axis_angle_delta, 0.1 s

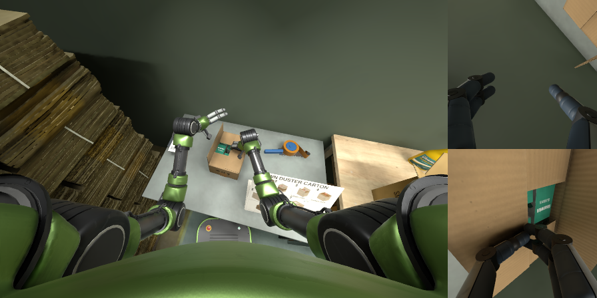R 585 -67 134, 37 48 -79, 25 77 59, 0, tips 0 2 141, 12 11 149, -12 4 146. L 634 25 375, 63 -74 -24, 24 48 -84, 85, tips 0 52 145, 12 -51 147, -12 -51 146. Base. Head 0 60. Camera 99 2 963, 50 0 -87, 0 -100 0

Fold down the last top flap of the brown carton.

right position: -0.2 -0.2 -0.6; rotation: -0.63 0.77 0.02 0.8; thumb: 0.0 0.6 -0.4; index: 0.0 -1.9 -0.9; middle: 0.0 -1.3 -0.6
left position: -0.4 1.7 1.1; rotation: -0.69 0.43 0.58 30.0; thumb: 0.0 0.0 0.0; index: 0.0 0.0 0.0; middle: 0.0 0.1 0.0
